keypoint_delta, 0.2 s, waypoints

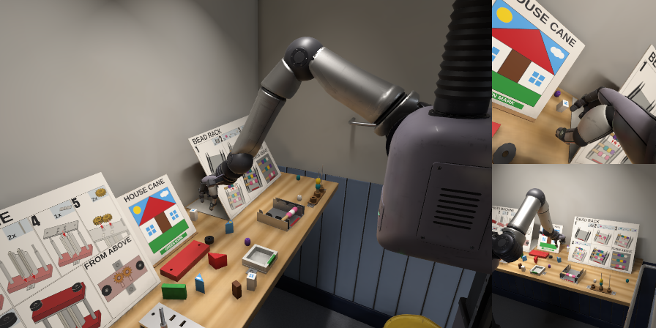R -129 427 776, -20 98 -2, -64 -12 76, 22, tips 13 15 104, 13 64 106, 6 37 62, -8 34 55. Base. Camera 522, -1 36 93, 100 2 0

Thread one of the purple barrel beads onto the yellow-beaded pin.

R466516520t500499500m500500500r500500500 B500500500
